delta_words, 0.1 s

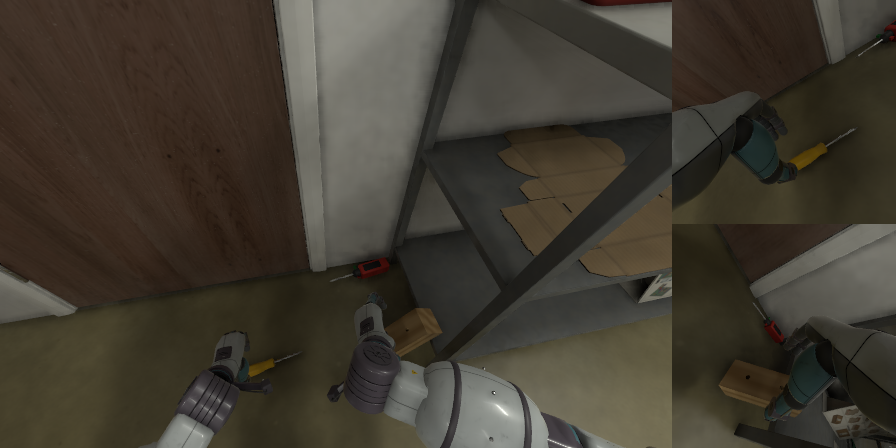R 124 742 243, 50 85 14, -25 -1 97, 108, tips 22 -6 153, 30 122 155, 6 123 154. L -241 827 191, 0 100 0, 29 -1 -96, 56, tips 21 -20 153, 30 -96 155, 6 -96 155. Base. Head -6 52. Camera 940, 0 78 62, 100 0 0

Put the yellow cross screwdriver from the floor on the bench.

R right 16 down 19 away 7 ccw 1 open 1t500500500i500500500m500500500 L right 6 down 35 away 4 ccw 4 tipleft 1 open 1t500500500i500500500m500500500 B500500500 E501500
